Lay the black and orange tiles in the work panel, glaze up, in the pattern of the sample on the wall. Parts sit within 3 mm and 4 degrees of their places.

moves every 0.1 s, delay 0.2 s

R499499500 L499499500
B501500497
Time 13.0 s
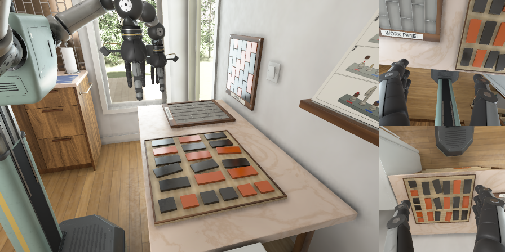C526 R461551422500600500475500597126t500425645i523574647m500574647r477574647e431466355 L468571507500600499526500403126t500576645i523426647m500426647r477426647e408479547

B504499489
B508498477
B512496466
B515495456
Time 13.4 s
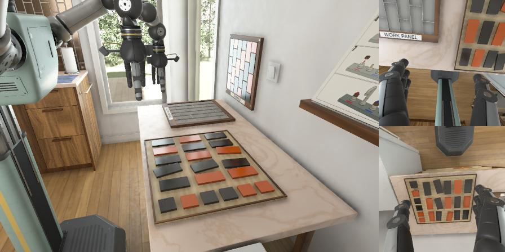C526 R461551419500600500478501598126t500425645i523574647m500574647r477574647e430466352 L471571503500600499523499403126t500576645i523426647m500426647r477426647e414479545

B518494447
B521493438
B523492432
B524491426
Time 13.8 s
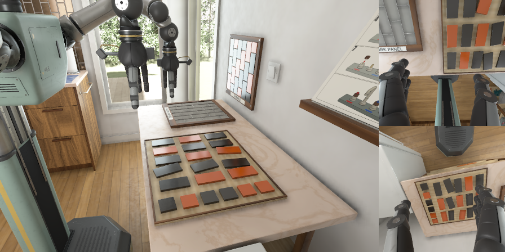C526 R464551399500600500494500600126t500425645i523574647m500574647r477574647e422466339 L487572481499600499507500400126t500576645i523426647m500426647r477426647e436479531

B525491425
L498499500 B526491422
B526491422
B525490422
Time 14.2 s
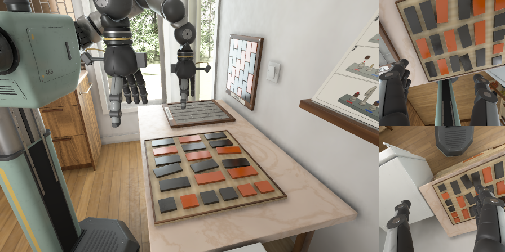C526 R462551371500600500516500599126t500425645i523574647m500574647r477574647e408466322 L503571446499600500485500401126t500576645i523426647m500426647r477426647e465478507

B524491427
B523492432
B521493438
B517494448
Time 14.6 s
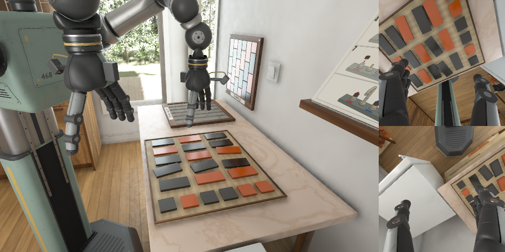C526 R454551345500600500538500593126t500425645i523574647m500574647r477574647e390466309 L510571408499600500463500407126t500576645i523426647m500426647r477426647e486478476

R499499503 B514495457
B511497466
B508498478
B504499489
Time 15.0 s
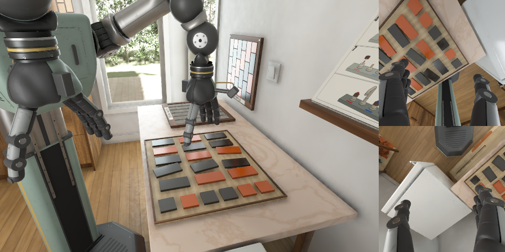C526 R446551330500600500550500587126t500425645i523574647m500574647r477574647e378466303 L510571385499600500451500413126t500576645i523426647m500426647r477426647e496478456

hold
hold
hold
hold
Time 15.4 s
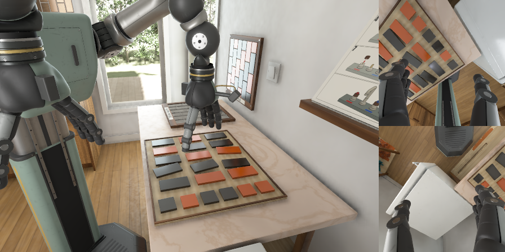C526 R445551328500600500552500586126t500425645i523574647m500574647r477574647e376466302 L510571382499600500449500414126t500576645i523426647m500426647r477426647e497478453

hold
hold
Li500497499r500497499
Li500489495r500489495
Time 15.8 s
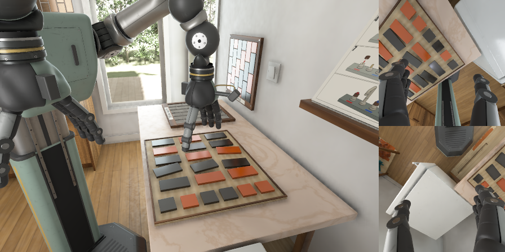C526 R445551328500600500552500586126t500425645i523574647m500574647r477574647e376466302 L510571382499600500449500414126t500576645i523426647m500426647r477426647e497479453

Li500482491r500482491
Li500481489r500481489
Li500484490r500484490
Li500489491r500489491
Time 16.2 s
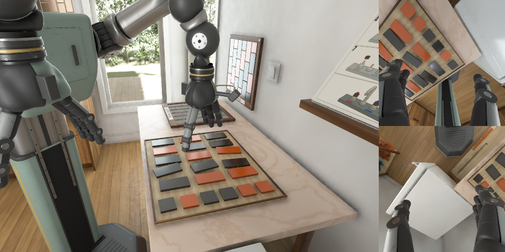C526 R445551328500600500552500586126t500425645i523574647m500574647r477574647e376466302 L510571382499600500449500414126t500576645i523410639m500426647r477410639e497479453

Li500491493r500491493
hold
Lt500499500m500501500
R499499501 L500502502500498500500t500496500m500504500
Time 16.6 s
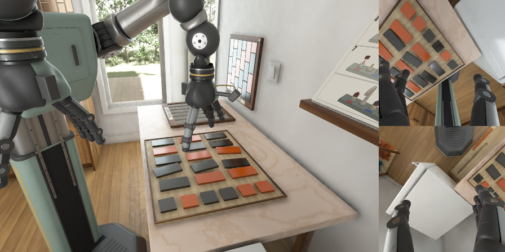C526 R445551328500600500552500586126t500425645i523574647m500574647r477574647e376466302 L510571382499600500449500414126t500576645i523398630m500426647r477398630e497479453

R499500499 L501506502500494500500t500492500m500508500
R499501497 L505512502500484500500t500490500m500510500
R498502495 L509518503500473500500t500489500m500510500
R498504492 L512525504499465500500t500491500m500510500
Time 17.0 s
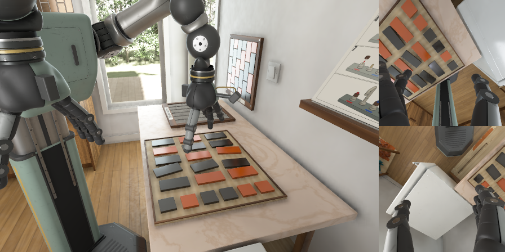C526 R445551327500600500552500586126t500425645i523574647m500574647r477574647e376466302 L511574383499600500459500409117t500569645i523397629m500434647r477397629e499481453

R498504490 L514531505499460499500t500492500m500511500
R497504490 L514534505500459500500t500494500m500511500
R496505489 L514537505500458500500t500494500m500511500
R497506487e497498501 L513538504499459499500t500494499m500511497
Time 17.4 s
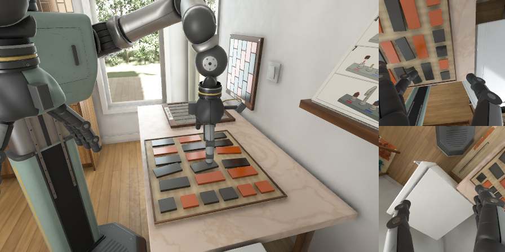C526 R444553323500600500552500586126t500425645i523574647m500574647r477574647e374468300 L517587384499600500516500401095t500559646i523397629m500446647r477397629e503492453

R497506487e497496502 L513540504499459499500t500493499m500511493
R497506487 L514540505500458500500t500492499m500511489
R497506486 L514538505500458500500t500491499m500506493
R497506486 L514534503500459500500t500491496m500504493
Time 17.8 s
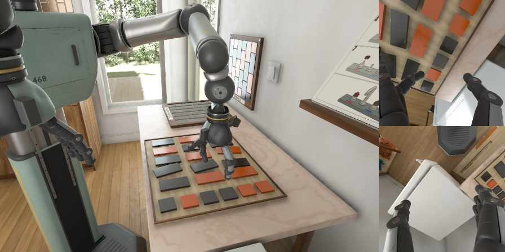C526 R443556317500600500552500586126t500425645i523574647m500574647r477574647e372468300 L523605386500600500571500429073t500552645i523397629m500461641r477397629e507506452

R497506487 L514532504499458500500t500491493
R497505489 L513526504499459499500t500491491
R497504490 L514521505500458500500e499520494
R497503491 L514513505500458500500t500496494
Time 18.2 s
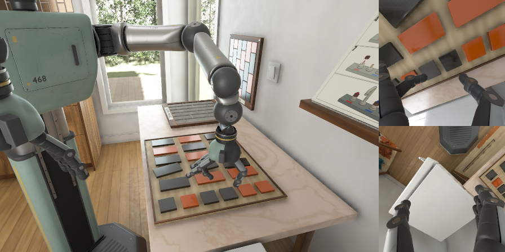C526 R442559311500600500551500586126t500425645i523574647m500574647r477574647e370470298 L530619387500600500599500484058t500541640i523397629m500465634r477397629e507518451

R498503492 L513507504500458500500t500498497m500501500
R498502495 L513503504500459500500t500499502i500501501m500506499r500501501
R499501497 L514500505500459500500t500502501i500501500m500500501r500501500e498504495
R499500499 L514500505500458500500t500501500e497501494
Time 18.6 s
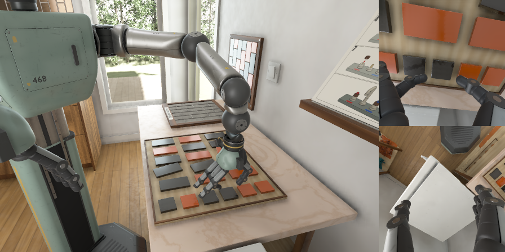C526 R442561307500600500552500586126t500425645i523574647m500574647r477574647e370471298 L536623389500600500589500545052t500536634i523397629m500466634r477397629e507524450

L514500505500458499500t500500498m500497501r500500499e498502493
L513503505500459500500t500499498i500499499e497505492
L514505505500459500500i500499500r500499500e496509491
L514505504500460500500r500500501e495512490
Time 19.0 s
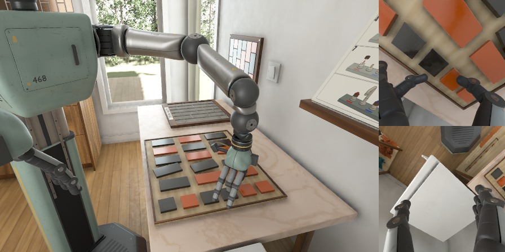C526 R441561306500600500552500586126t500425645i523574647m500574647r477574647e369471297 L543624391500600500546500589053t500537634i523398629m500465635r477398629e507525448

L512505504500461500500r500500501e495511489
L510504504500467500500e495509490
L508502504500475500500e496503491
L504501503500484500500e497501492
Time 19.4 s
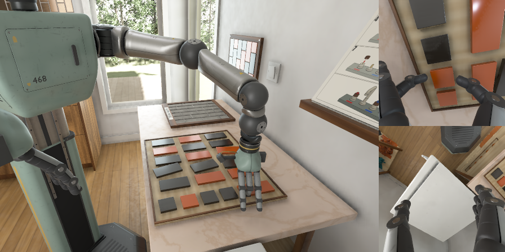C526 R442561306500600500552500586126t500425645i523574647m500574647r477574647e369471297 L549627392500600500491500600053t500536633i523397629m500465635r477398629e505529445

L502499502500492499500r500499499e497500496
L500499501500497499500
hold
hold
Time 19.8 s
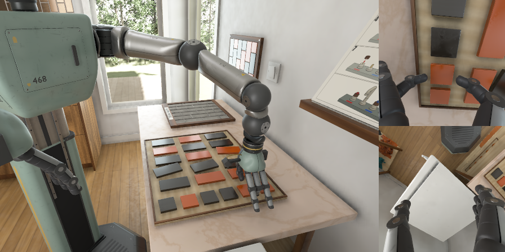C526 R442561306500600500552500586126t500425645i523574647m500574647r477574647e369471297 L550627392500600500475500597053t500536633i523398629m500465635r477398630e505529444

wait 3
R499498502 L498498503
R499498503 L497498503
hold
hold
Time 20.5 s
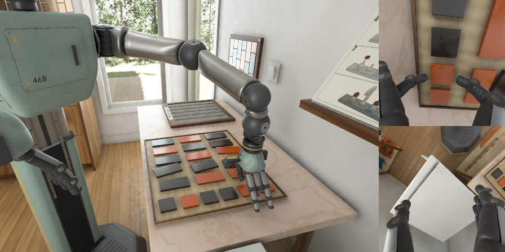C526 R442561306500600500552500586126t500425645i523574647m500574647r477574647e369471298 L550627393500600500476500597053t500536633i523398629m500465635r477399630e505529445

hold
L500504501
L502509502
L502510502
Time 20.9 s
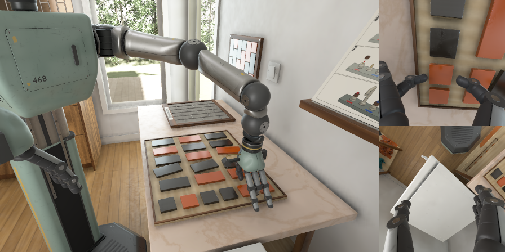C526 R442561307500600500552500586126t500425645i523574647m500574647r477574647e369471298 L550627393500600500476500597053t500536633i523398629m500465635r477399630e505529445

R499499501 L501507502
L500504501
L500502501
hold
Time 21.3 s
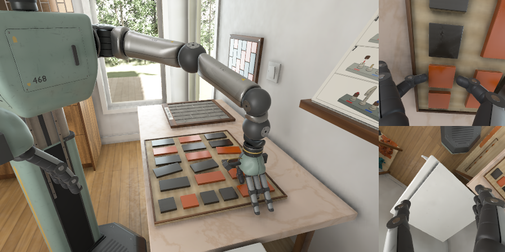C526 R442561307500600500552500586126t500425645i523574647m500574647r477574647e369471298 L551631393500600500476500597053t500536633i523398629m500465635r477399630e504531443

hold
hold
L498500502
Lt500498498m500502498
Lt500495496m500505496
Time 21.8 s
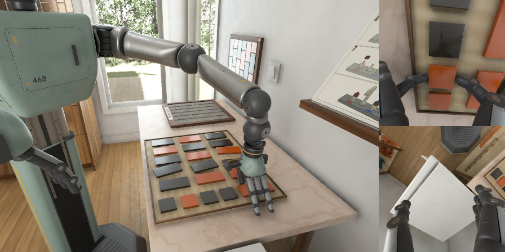C526 R441561307500600500552500586126t500425645i523574647m500574647r477574647e369471298 L551631393500600500476500597053t500536633i523398629m500465634r477399630e504532442

L499499501t500492497m500508497
L499498501t500497500m500502500
Li500501501m500505499r500501500
Li500504503r500502502
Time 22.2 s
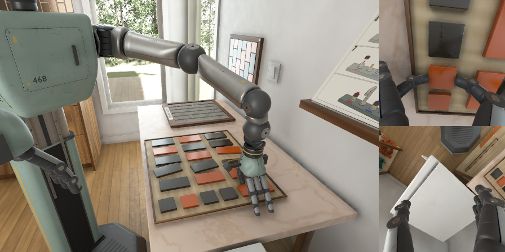C526 R441561307500600500552500586126t500425645i523574647m500574647r477574647e369471298 L551631393500600500476500597045t500532630i523398629m500469632r477399630e504532442

Lt500499500i500504504r500503502
Lt500498499i500504503m500504498r500501501
Lt500496497i500505504m500506497r500501501
Lr500503502
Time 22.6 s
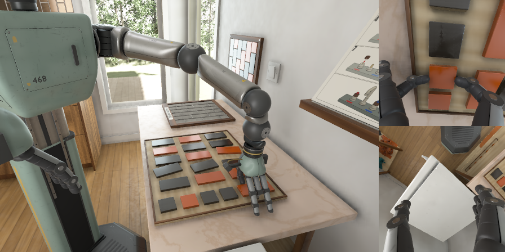C526 R441561307500600500552500586126t500425645i523574647m500574647r477574647e369471298 L551631393500600500476500597045t500533631i523402633m500470632r477402633e504532442

Li500504503m500505498r500501501
hold
L499498502r500501500
L499493502r500500499
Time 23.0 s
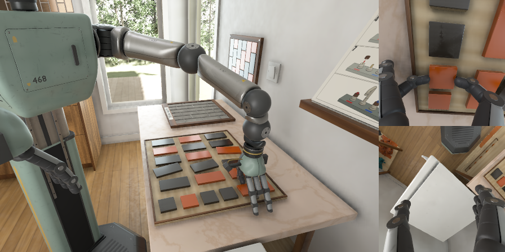C526 R441561307500600500552500586126t500425645i523574647m500574647r477574647e369471298 L551631393500600500476500597044t500532629i523406636m500471631r477403634e504532442

L499487502
L499480504t500494498i500501500m500507498r500502502
L499475508i500502501m500508497r500503503e504483510
L499478521t500493498i500503502m500509497r500505504e507480523
